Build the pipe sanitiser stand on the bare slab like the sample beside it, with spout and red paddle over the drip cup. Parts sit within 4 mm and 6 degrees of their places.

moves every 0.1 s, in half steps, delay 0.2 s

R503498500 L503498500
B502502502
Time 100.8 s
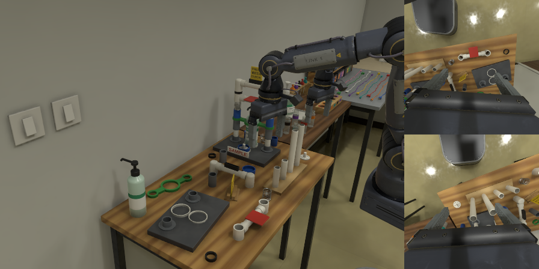C525 R615637576500600500422500438110e689553582 L549622493500600500422500437110e618540464

B506509509
B511519518
B516529527
B522538536
B526545543
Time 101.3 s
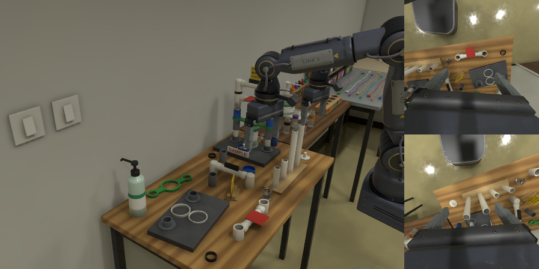C525 R607637573500600500424500435110e683553582 L544621488500600500424500435110e615540462

B529550548
B532557554
B534560556
B535563559
B534561558
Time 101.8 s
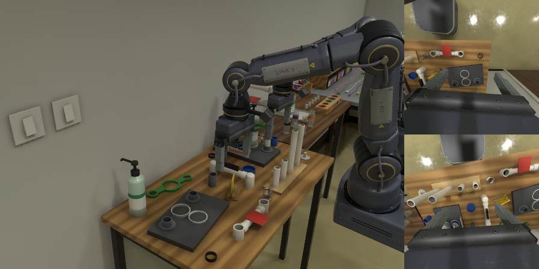C525 R567637552500600500436500423110e644553573 L520622457500600500436500423110e595540444

B534560557
B532557554
B530553550
B527548545
B523540537
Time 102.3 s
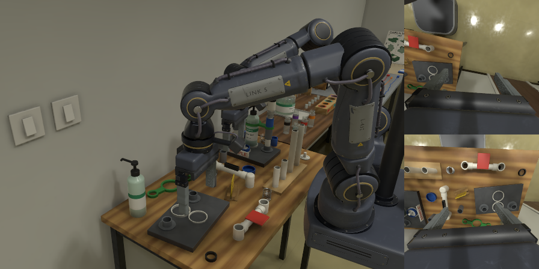C525 R525637517500600500453500412110e595553554 L497622415500600500453500412110e574540417

B518530529
B513521521
B507511512
hold
hold
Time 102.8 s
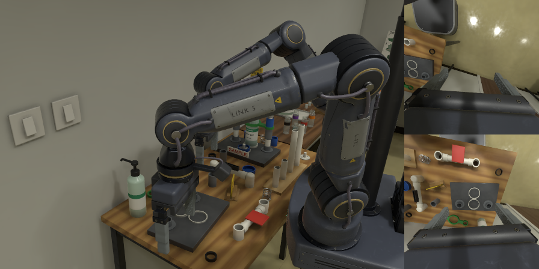C525 R505637494500600500463500407110e568553537 L488622390500600500463500407110e564540399

hold
hold
hold
hold
hold
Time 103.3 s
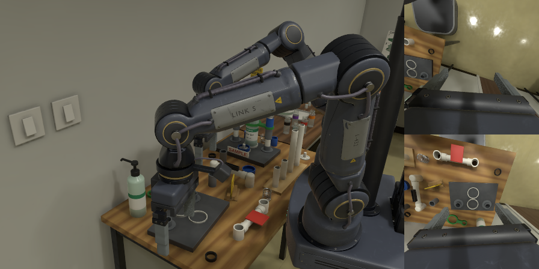C525 R504637494500600500463500407110e566553536 L488622389500600500463500407110e563540398

R518504514500498500460
R534512529499496499460
R561522553499492496460
R581530572496488493460
R597536585498484491460
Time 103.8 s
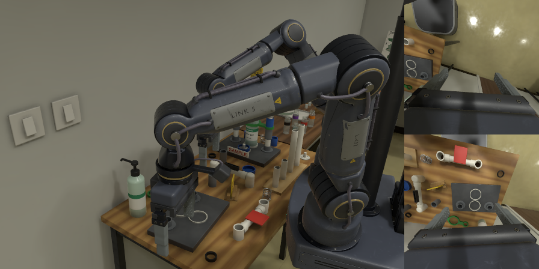C525 R509639497501600500465500406101e568552538 L488622389500600500463500407110e563540398

R600538588496482490462
R602538586498480489500
R603538588498478489500
R602538586499478490500
R604538589498476489500
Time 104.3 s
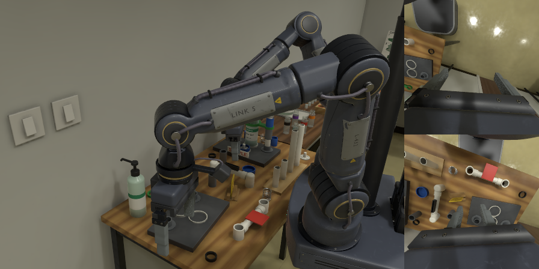C525 R533649519509600498480500402041e583548551 L488622389500600500463500407110e563540398

R604538586499478487500
R604540586501478489500
R603540588502478490500
R603540588502480490500
R599540583500480492500
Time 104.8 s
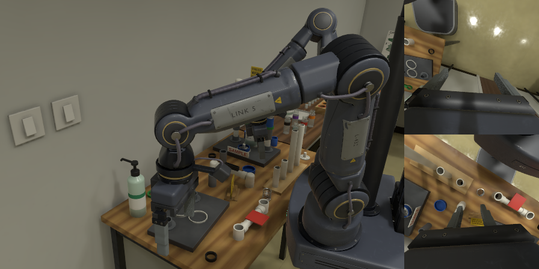C525 R556658539518598499498500400041e599546558 L488622390500600500463500407110e563540398

R591542577500482492500e529506520
R569536556502488493500e513510521
R544528534502492496500
R519514515
R507506505
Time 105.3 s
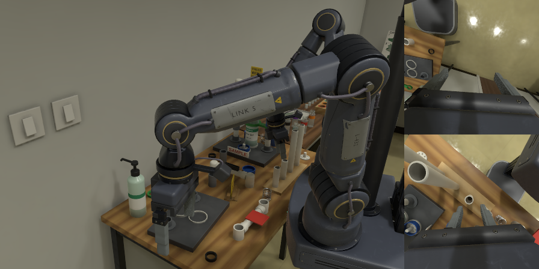C525 R581669559525597503514499401041e607546562 L488622390500600500463500407110e563540398

hold
hold
R504510502
R507524502501500501500
R511542501
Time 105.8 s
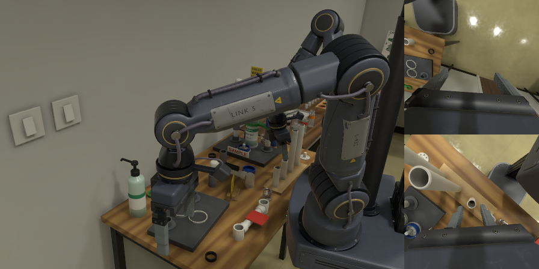C525 R582671560526597504515500401041e607547563 L488622390500600500463500407110e563540398

R513550499
R514548501
R511534501503500500471
R508520500
R504510499
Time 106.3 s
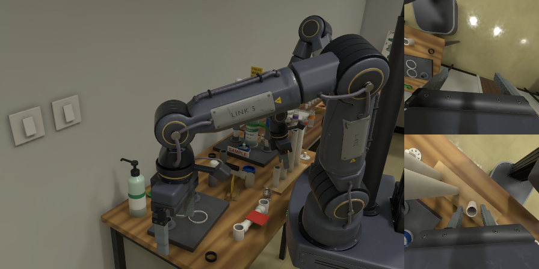C525 R585682561525597504515500401041e599552569 L488622390500600500463500407110e563540398

R501504501
hold
hold
hold
hold
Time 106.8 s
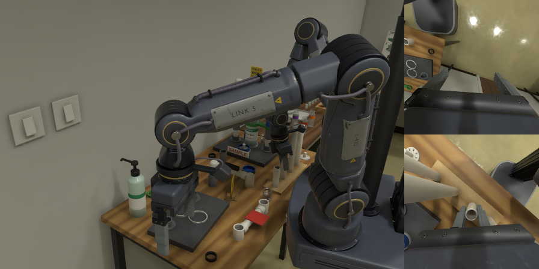C525 R585684561525597505515501401024e596554570 L488622390500600500463500407110e563540398

hold
R503498500500500500500
R503496500
R503480500
R501462499
R500438500
R497422500
R478410490
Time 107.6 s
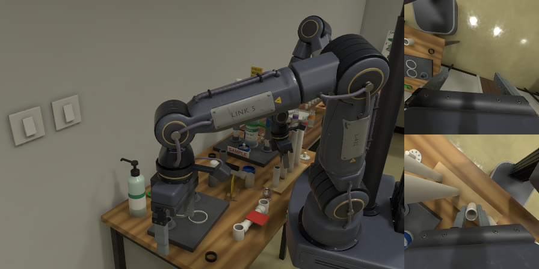C525 R585680561525597505515501401024e600552568 L488622390500600500463500407110e563540398

R453412478
R423428465
R400452455
R385480450
R378498445
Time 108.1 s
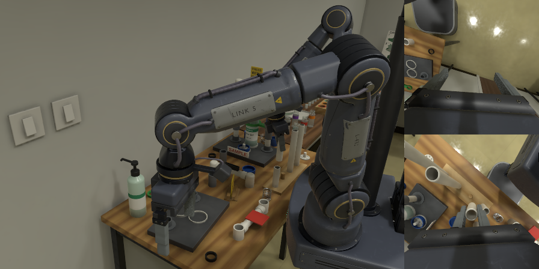C525 R576660557525597505515501401024e612543557 L489622390500600500463500407110e563540398

R374512444499500501500
R377518444
R378518445e388552498
R378516445499500501500
R380516447
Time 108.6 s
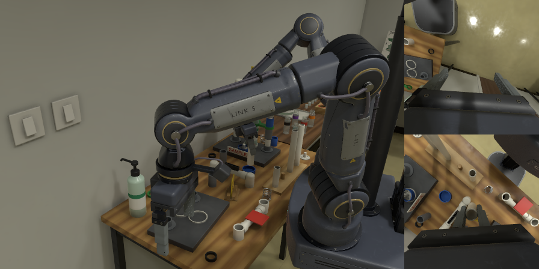C525 R545659544526596505515500401024e586551560 L488622390500600500463500407110e563540398

R378516448
R378518448
R381522448
R398532455
R416540463
